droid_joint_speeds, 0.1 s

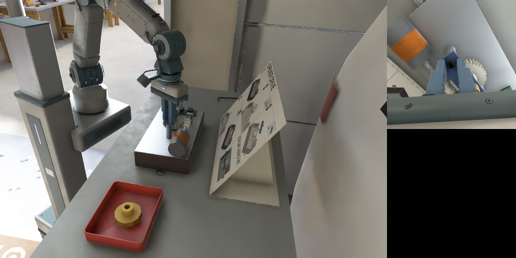R joints 114 23 13 91 -5 67 -88, -52 -499 136, -1 1 -100, 19 98 0, 16. Torso joints 432. Base. Camera -649 -911 573, 73 40 -55, 50 -86 5

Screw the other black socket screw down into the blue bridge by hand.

[-0.30, -0.02, -0.39, 0.00, 0.14, 0.00, 1.55, 1.00, 0.000, 0.000, 0.000, 0.00]
